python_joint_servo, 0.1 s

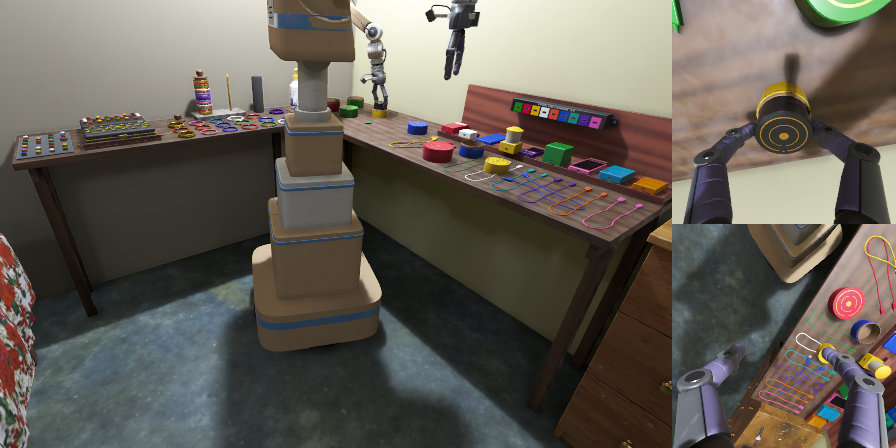R joints 123 56 -111 129 -83 17 110, 308 -338 1033, 0 0 -100, 64 77 0, 89, tips 0 -53 146, 0 53 146. L joints 79 57 -115 84 -45 -10 35, 411 457 796, 20 3 -98, -16 99 0, 59, tips 0 38 146, 0 -38 147. Torso joints 547. Base. Camera -213 -1254 1142, 21 85 -49, 97 -22 3
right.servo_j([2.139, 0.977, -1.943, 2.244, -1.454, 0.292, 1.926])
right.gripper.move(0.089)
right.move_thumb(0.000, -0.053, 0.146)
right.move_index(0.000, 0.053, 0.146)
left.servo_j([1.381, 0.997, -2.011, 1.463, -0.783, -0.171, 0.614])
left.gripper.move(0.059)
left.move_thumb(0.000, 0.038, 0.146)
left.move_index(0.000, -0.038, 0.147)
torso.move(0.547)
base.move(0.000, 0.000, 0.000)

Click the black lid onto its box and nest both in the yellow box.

left.servo_j([1.361, 0.988, -2.011, 1.446, -0.762, -0.172, 0.608])
left.gripper.move(0.044)
left.move_thumb(0.000, 0.028, 0.145)
left.move_index(0.000, -0.025, 0.145)
